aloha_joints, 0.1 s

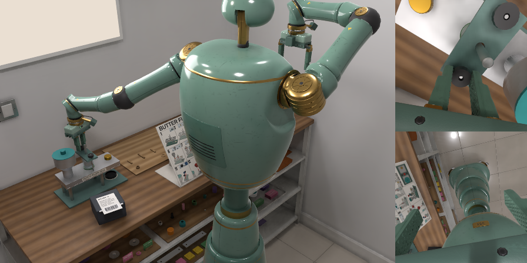R joints 124 8 -97 95 -90 104 -129, 347 26 582, 0 0 -100, 0 -100 0, 110. L joints -57 28 85 41 90 -92 -149, -299 671 201, 0 -1 -100, -94 -33 0, 23. Torso joints 568. Base. Camera -934 -829 1113, 58 65 -48, 73 -68 -3
[-1.000, 0.488, 1.492, 0.723, 1.571, -1.605, -2.605, 0.21, 2.157, 0.144, -1.697, 1.657, -1.571, 1.807, -2.252, 1.00, 0.568, 0.000, 0.000, 0.000]

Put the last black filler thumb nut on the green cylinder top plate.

[-1.000, 0.490, 1.492, 0.719, 1.570, -1.603, -2.608, 0.31, 2.157, 0.144, -1.697, 1.657, -1.571, 1.807, -2.252, 1.00, 0.568, 0.000, 0.000, 0.000]
